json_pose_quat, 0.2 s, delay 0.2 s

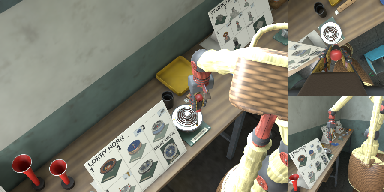R 456 81 252, 0 0 -100, -12 -99 0, 30. Base. Camera -312 505 1552, 56 -14 -82, -34 -94 -7
{"arm": {"position": [0.456, 0.081, 0.252], "rotation": [0.000, -0.998, 0.058, -0.002], "gripper": 0.030}, "base": [0.000, 0.000, 0.000]}

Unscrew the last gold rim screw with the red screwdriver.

{"arm": {"position": [0.456, 0.081, 0.247], "rotation": [-0.001, -0.998, 0.062, -0.002], "gripper": 0.000}}
